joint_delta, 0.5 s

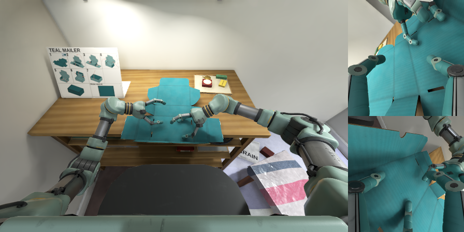R joints 63 38 -81 90 -76 59 154, 475 -27 38, -13 81 -57, 81 42 42, 95, tips 0 -58 147, 50 29 147, -40 31 145. L joints 30 20 -15 88 -124 89 166, 559 77 57, 23 -88 -41, -94 -10 -33, 107, tips 0 58 147, 50 -29 147, -60 -33 145. Torso joints 358. Base. Head 0 50. Camera 102 1 569, 64 0 -77, 0 -100 0

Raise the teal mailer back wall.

R493496497490500503487514t500496500i500500500m476495500 L492538463557507490378485t500501500i500500500m522508502 B500500500
